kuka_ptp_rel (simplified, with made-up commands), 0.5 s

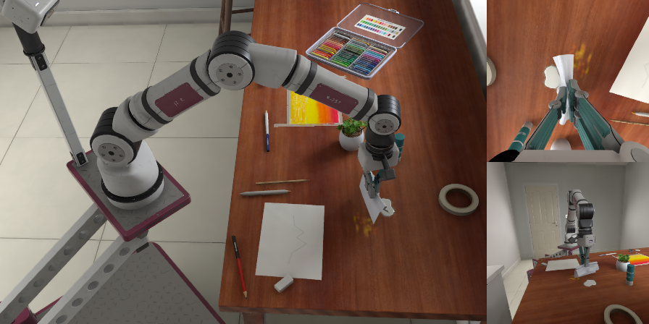R joints 46 47 -1 72 1 61 -108, 751 -461 86, 0 0 -100, -88 48 0, 3. Torso joints 338. Camera -1 -1014 1162, 38 57 -73, 78 -62 -7

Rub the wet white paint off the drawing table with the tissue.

PTP_REL {A1 0.13, A2 0.15, A3 -0.01, A4 -0.26, A5 0.01, A6 0.11, A7 -0.12}
GRIP(5.2)
